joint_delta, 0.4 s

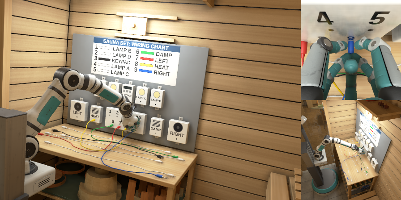R joints 19 29 86 29 27 103, 781 -192 95, 66 0 -75, -60 -59 -54, 20, tips 0 -24 147, 24 -8 147, 2 9 145, 13 -17 93, -9 1 145. Torso joints 588. Base. Camera -892 -927 609, 92 35 -17, 37 -92 11

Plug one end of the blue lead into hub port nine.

R502490522520485478498t500499501i500500500m494488492r500500500l514501492 B500500500
